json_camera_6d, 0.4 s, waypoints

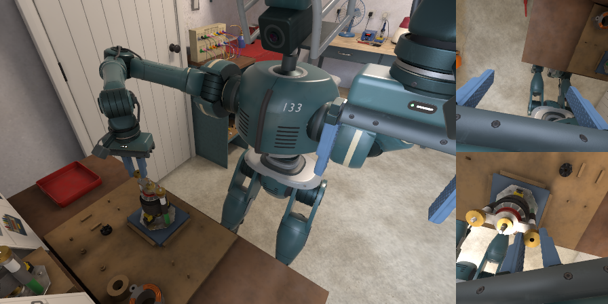R -248 56 656, -1 79 61, -99 -7 8, 23. L 167 37 270, -1 79 61, -82 -36 45, 110. Base. Camera 640, 1 -79 -61
{"right": {"position": [-0.248, 0.056, 0.656], "rotation": [-0.103, 0.607, -0.788, -0.995, -0.069, 0.076], "gripper": 0.023}, "left": {"position": [0.167, 0.037, 0.270], "rotation": [-0.574, 0.495, -0.652, -0.819, -0.360, 0.448], "gripper": 0.110}, "base": [0.000, 0.000, 0.000]}

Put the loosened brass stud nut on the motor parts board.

{"right": {"position": [-0.264, 0.048, 0.627], "rotation": [-0.514, 0.517, -0.684, -0.858, -0.320, 0.402], "gripper": 0.013}, "left": {"position": [0.167, 0.037, 0.270], "rotation": [-0.574, 0.495, -0.652, -0.819, -0.360, 0.448], "gripper": 0.110}, "base": [0.000, 0.000, 0.000]}
